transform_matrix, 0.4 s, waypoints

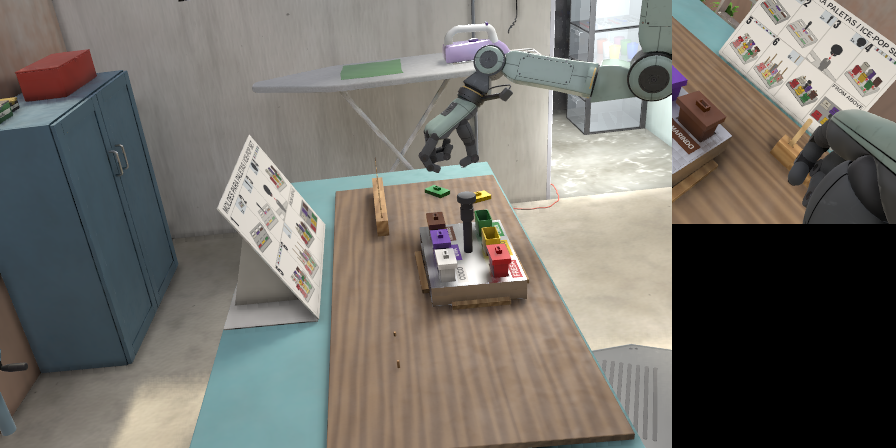R 494 104 137, -5 8 -100, 80 60 1, 29, tips 22 23 128, 22 89 130, 8 52 89, -13 48 79. Base. Camera 102 1487 724, 41 -80 -44, -91 -40 -12
matrix: -0.597 0.801 -0.047 0.494 0.796 0.599 0.083 0.104 0.095 0.012 -0.995 0.137; gripper: 0.029; thumb: 0.022 0.023 0.128; index: 0.022 0.089 0.130; middle: 0.008 0.052 0.089; ring: -0.013 0.048 0.079
base: 0.000 0.000 0.000

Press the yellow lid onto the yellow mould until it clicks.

matrix: -0.667 0.742 -0.070 0.562 0.737 0.671 0.080 -0.013 0.106 0.002 -0.994 0.073; middle: 0.008 0.053 0.089
